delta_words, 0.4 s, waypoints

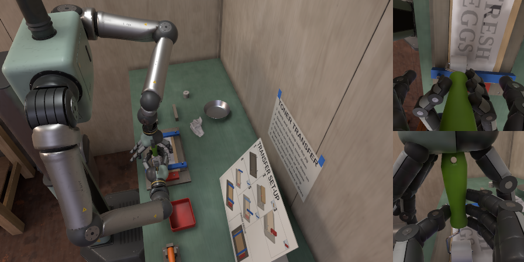R -203 986 761, -18 -4 98, 98 0 18, 15, tips 0 -17 144, 23 16 146, 0 15 145, -23 16 146. L -204 996 764, 0 100 -1, 98 0 21, 120, tips 0 69 145, 23 -101 131, 0 -68 147, -23 -102 129. Base. Camera 1108, -2 74 67, 100 2 0

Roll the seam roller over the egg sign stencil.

R right 2 down 3 away 1 tipaway 0 close 14t500526487i500484493m500487495r500482492 L down 9 away 3 tipaway 0 open 1t500501500i500498499m500501500r500500500 B500500500
